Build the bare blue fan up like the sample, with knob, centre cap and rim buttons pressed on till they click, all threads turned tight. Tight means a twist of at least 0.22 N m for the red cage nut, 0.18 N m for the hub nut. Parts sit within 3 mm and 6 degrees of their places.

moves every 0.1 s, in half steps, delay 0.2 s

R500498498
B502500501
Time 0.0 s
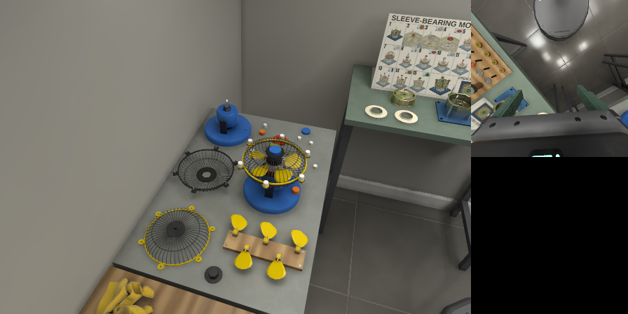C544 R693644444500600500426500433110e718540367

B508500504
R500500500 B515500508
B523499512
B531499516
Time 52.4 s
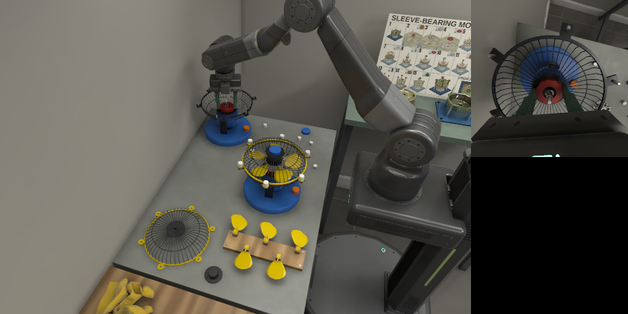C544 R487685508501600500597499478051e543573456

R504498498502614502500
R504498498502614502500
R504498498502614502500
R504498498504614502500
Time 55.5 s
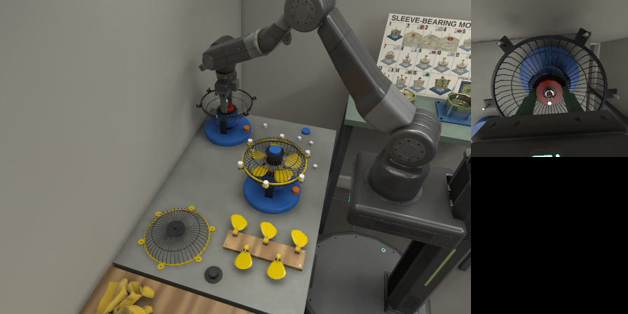C544 R487685509500600500531500595055e543573456

hold
hold
hold
R500498498500458500500
R500498498500414500500
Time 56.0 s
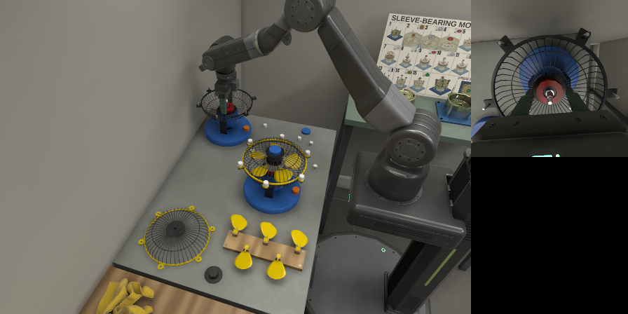C544 R487685508500600501531499595064e543573456

R502498500500396498500
R502498500500396498500
R502498498500396500500
R502498498500394500500
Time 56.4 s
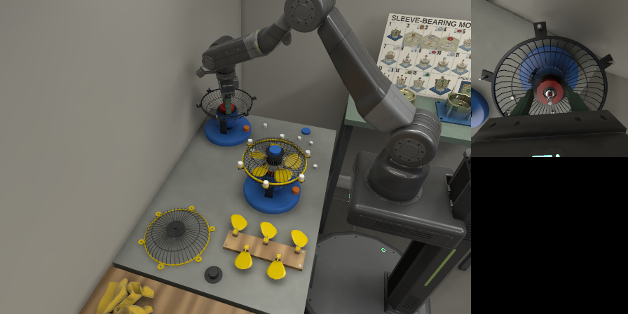C544 R487685509501600501464499593064e543573456

R502498500500394498500
R502500500500396498500
R502500498500396500500
R502498498500396500500
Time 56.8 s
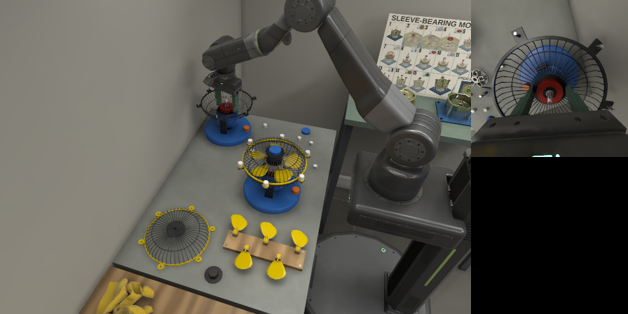C544 R487685509500600501409500542064e543573456

R502496498500394498500
R500498498500402498500
R500498498500438500500
R502498500500476500500
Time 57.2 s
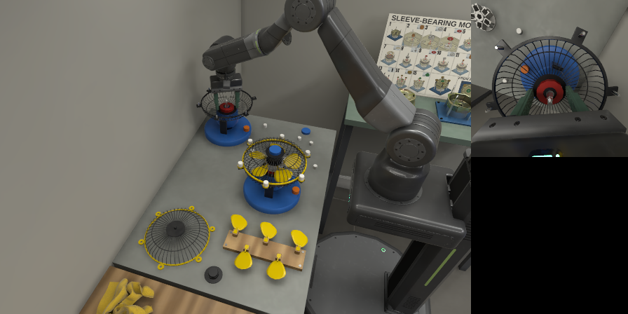C544 R487685508500600501403501476064e543573456

hold
hold
R502500498500502500460
R502498498500502500460
R502498498500500500460
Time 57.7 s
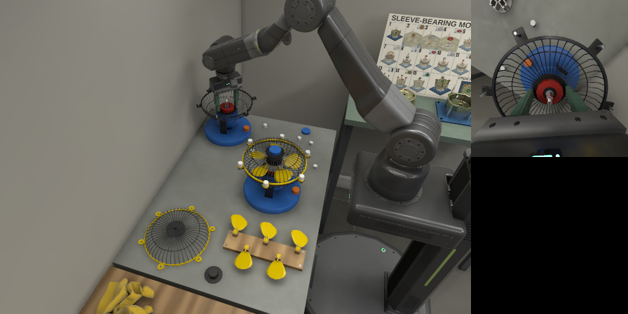C544 R487685509500600501409501458064e543573456

hold
hold
hold
hold
R500498498500500500460
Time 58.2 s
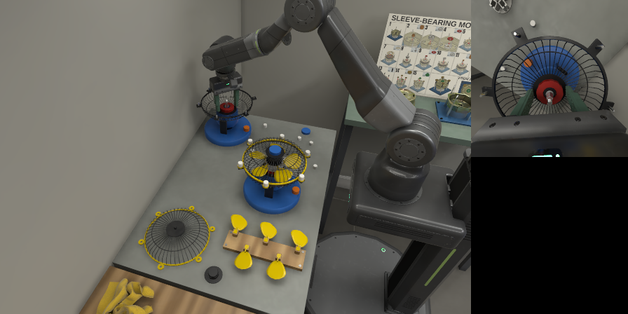C544 R487685508500600501409501458064e543573456

R502498498500500500490
R502498498500500500490
R502498498500500500490
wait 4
R502498500500540500500
R502498500500582500500
R502498500500598502500
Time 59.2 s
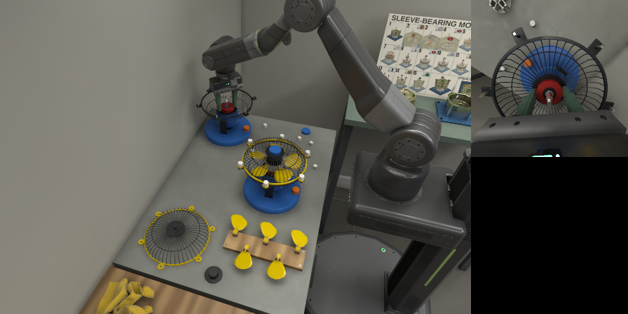C544 R487685508500600501409500458052e543573456

R502498498500600502500
R502498498500600502500
R502498498502600502500
R502498498502600502500
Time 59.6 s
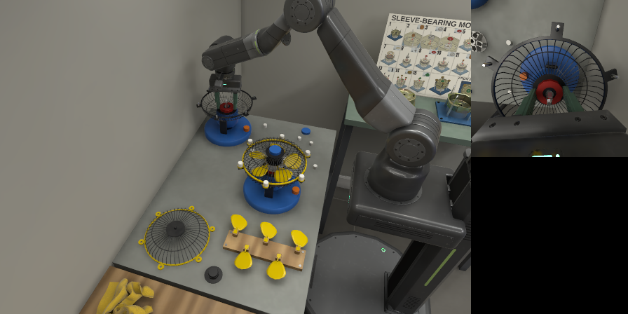C544 R487685508501600500402501522052e543573456

R504498498502592502500
R504498498502558502500
R504498498502524502500
hold
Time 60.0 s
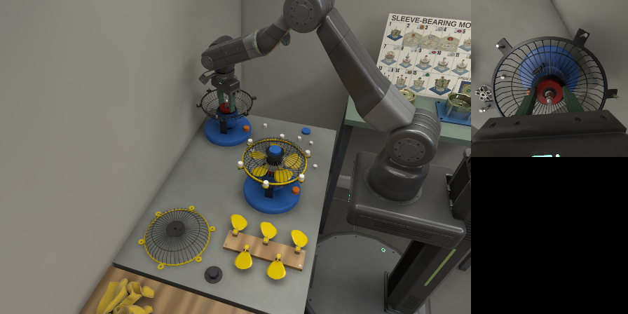C544 R487685509501600500445500583052e542573456

hold
R504498498500502500512
hold
hold
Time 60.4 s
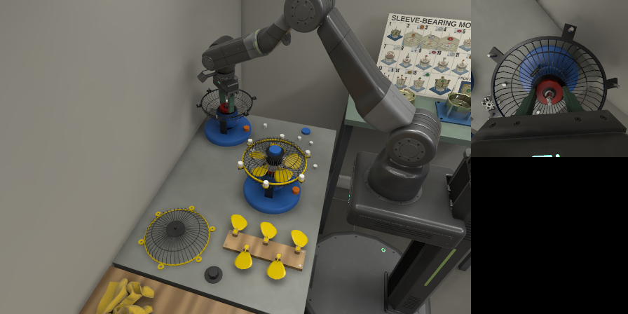C544 R487685509501600501448499586052e543573456

R502498498
hold
hold
hold
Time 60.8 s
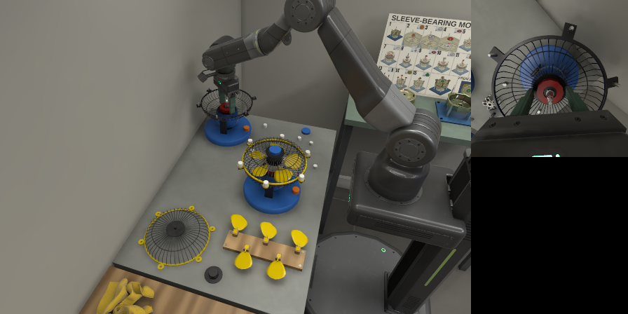C544 R487685508501600501449500586064e543573456

R502480498500500500512
R502462498
R502444500
R504440498500498500500
R517446488500486500500
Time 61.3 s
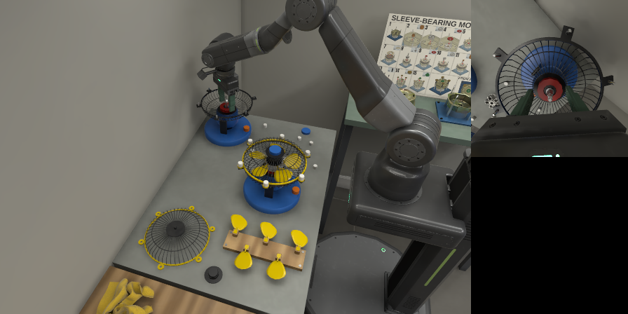C544 R487680508501600501449500586064e545570455

R534456476500472500500
R562468459500450500500
R586480444500428500500
R603486434500416500500
